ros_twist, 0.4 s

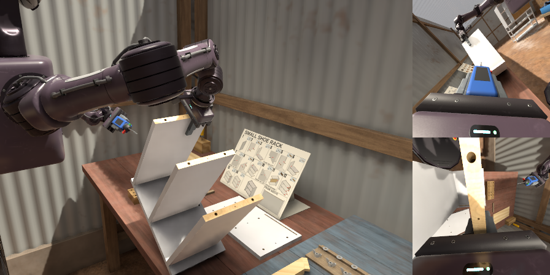R 487 -145 438, 1 59 -81, -1 81 59, 16. L 446 336 344, 2 -100 -1, -71 0 -71, 42. Base. Camera 8 -940 711, 54 78 -31, 82 -57 1

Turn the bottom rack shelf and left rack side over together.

right_twist: {linear: {x: -0.004, y: 0.200, z: -0.067}, angular: {x: -0.47, y: 0.00, z: -0.01}}
right_gripper: {position: 0.001}
left_twist: {linear: {x: 0.000, y: 0.001, z: 0.000}, angular: {x: 0.00, y: 0.00, z: 0.00}}
left_gripper: {position: 0.032}
cmd_vel: {linear: {x: 0.000, y: 0.000}, angular: {z: 0.000}}
